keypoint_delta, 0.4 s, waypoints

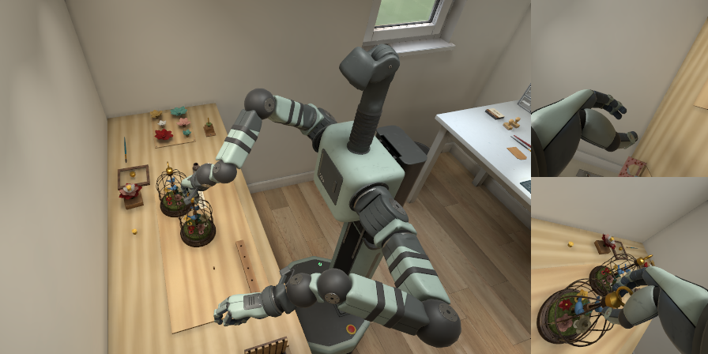R -219 903 777, 1 100 1, -71 0 71, 29, tips 13 19 104, 20 61 105, 4 60 105, -9 35 48. L -53 810 326, -39 91 -15, 92 40 1, 32, tips 12 -17 104, 20 -62 105, 6 -62 105, -8 -33 55. Base. Camera 1113, 3 71 70, 100 -4 0

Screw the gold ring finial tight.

R502498501519499528482500472t499499501i500500500m501501500r500499506 L500500500505501500497498500t500500500i500500500m500500500r500500500 B500500500
